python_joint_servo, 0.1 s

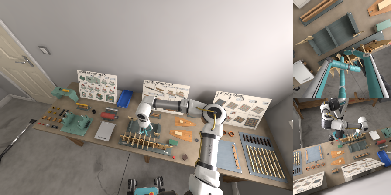R joints 117 26 -113 100 -73 74 52, 488 -14 148, 3 -1 -100, -96 -27 -3, 41, tips 0 53 154, 12 7 199, -11 6 199. Torso joints 311. Camera 111 -10 1030, 62 -4 -78, -6 -100 0
arm.servo_j([2.036, 0.446, -1.975, 1.744, -1.282, 1.297, 0.913])
arm.gripper.move(0.041)
arm.move_thumb(0.000, 0.053, 0.154)
arm.move_index(0.012, 0.007, 0.199)
arm.move_middle(-0.011, 0.006, 0.199)
torso.move(0.311)

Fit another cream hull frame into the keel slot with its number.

arm.servo_j([1.982, 0.379, -1.944, 1.585, -1.278, 1.324, 0.620])
arm.gripper.move(0.040)
arm.move_middle(-0.012, 0.007, 0.198)
